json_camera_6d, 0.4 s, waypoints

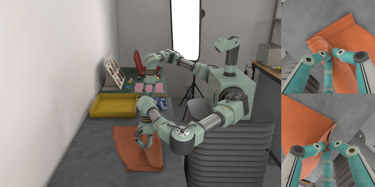R 69 15 1587, 1 93 37, 100 1 -5, 4, tips 0 -14 145, 9 1 146, -7 1 146. L 32 274 1244, 1 93 36, -100 -1 4, 7, tips 0 17 145, -1 1 144, -14 -7 144. Base. Camera 1542, -2 -93 -37
{"right": {"position": [0.069, 0.015, 1.587], "rotation": [0.048, -0.370, 0.928, 0.999, 0.007, -0.049], "gripper": 0.004, "thumb": [0.000, -0.014, 0.145], "index": [0.009, 0.001, 0.146], "middle": [-0.007, 0.001, 0.146]}, "left": {"position": [0.032, 0.274, 1.244], "rotation": [-0.042, 0.365, -0.930, -0.999, -0.006, 0.043], "gripper": 0.007, "thumb": [0.000, 0.017, 0.145], "index": [-0.001, 0.001, 0.144], "middle": [-0.014, -0.007, 0.144]}, "base": [0.000, 0.000, 0.000]}

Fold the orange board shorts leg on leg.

{"right": {"position": [0.065, 0.017, 1.588], "rotation": [0.048, -0.371, 0.927, 0.999, 0.004, -0.050], "gripper": 0.021, "thumb": [0.000, 0.006, 0.133], "index": [-0.021, -0.012, 0.122], "middle": [0.022, -0.013, 0.122]}, "left": {"position": [0.029, 0.276, 1.245], "rotation": [-0.043, 0.364, -0.930, -0.999, -0.003, 0.045], "gripper": 0.011, "thumb": [0.000, -0.003, 0.134], "index": [-0.024, 0.014, 0.123], "middle": [0.010, 0.006, 0.128]}, "base": [0.000, 0.000, 0.000]}
